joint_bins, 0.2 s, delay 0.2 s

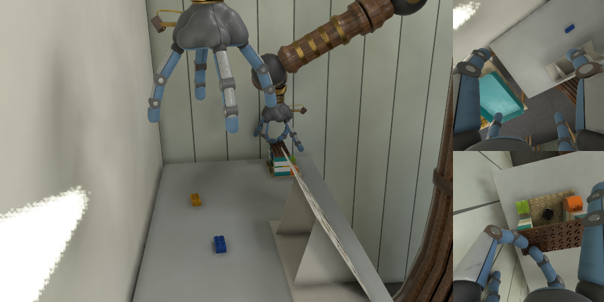R joints 14 63 109 100 121 77 38, 282 -735 101, 1 -2 -100, 94 34 0, 10, tips 0 -15 161, 144 0 159, 0 15 161, -127 9 171. L joints 32 98 -83 82 97 -98 141, 773 155 551, 0 0 -100, 0 -100 0, 195, tips 0 110 179, 110 0 179, 0 -110 179, -110 0 179. Torso joints 486. Camera 964 912 769, -25 -90 -37, -96 28 -5

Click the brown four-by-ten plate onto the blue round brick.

128 129 127 130 127 129 127 19 128 127 130 128 128 128 128 129 129 124 126 124 128 128 128 128 128 128 128 255 128 128 128 128 128 128 128 128 128 128 128 128 128
